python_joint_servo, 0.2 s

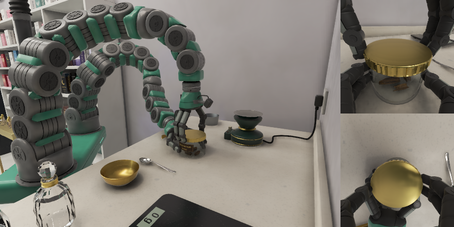R joints 30 4 -27 22 54 26 114, 550 -247 74, 1 0 -100, -80 -59 -1, 83, tips 0 -52 145, 12 48 147, -12 48 146. L joints -28 13 24 33 113 14 -105, 548 -240 25, 34 -91 -24, -94 -35 0, 84, tips 0 50 145, 12 -51 147, -12 -50 147. Camera 411 -890 317, 10 96 -25, 99 -11 -3
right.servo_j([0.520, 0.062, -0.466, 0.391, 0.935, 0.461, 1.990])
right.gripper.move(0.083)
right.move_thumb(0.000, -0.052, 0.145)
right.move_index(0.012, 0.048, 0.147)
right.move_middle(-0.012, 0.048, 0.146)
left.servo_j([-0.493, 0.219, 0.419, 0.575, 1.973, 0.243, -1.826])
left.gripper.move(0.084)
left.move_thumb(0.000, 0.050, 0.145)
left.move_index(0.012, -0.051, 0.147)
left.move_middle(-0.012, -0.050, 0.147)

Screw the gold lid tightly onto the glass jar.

right.servo_j([0.521, 0.061, -0.467, 0.391, 0.937, 0.461, 2.000])
right.gripper.move(0.070)
right.move_thumb(0.000, -0.053, 0.145)
right.move_middle(-0.012, 0.048, 0.147)
left.servo_j([-0.494, 0.218, 0.419, 0.579, 2.018, 0.247, -1.861])
left.gripper.move(0.074)
left.move_thumb(0.000, 0.051, 0.145)
left.move_index(0.012, -0.052, 0.147)
left.move_middle(-0.012, -0.051, 0.147)
